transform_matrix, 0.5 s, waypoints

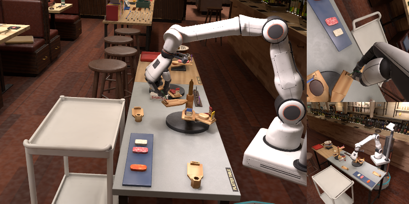R 619 145 199, -8 -46 -88, 65 65 -40, 0, tips 22 58 176, 25 77 178, 9 64 89, -14 60 80, -31 59 72. Base. Camera -89 1497 789, 45 -80 -39, -86 -51 5
matrix: -0.757 0.649 -0.077 0.619 0.603 0.649 -0.465 0.145 -0.252 -0.398 -0.882 0.199; gripper: 0.000; thumb: 0.022 0.058 0.176; index: 0.025 0.077 0.178; middle: 0.009 0.064 0.089; ring: -0.014 0.060 0.080; little: -0.031 0.059 0.072
base: 0.000 0.000 0.000

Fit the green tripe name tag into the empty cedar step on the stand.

matrix: -0.757 0.649 -0.077 0.618 0.604 0.650 -0.462 0.143 -0.250 -0.396 -0.884 0.199; thumb: 0.026 0.077 0.169; index: 0.027 0.057 0.170; ring: -0.015 0.061 0.079; little: -0.030 0.059 0.073
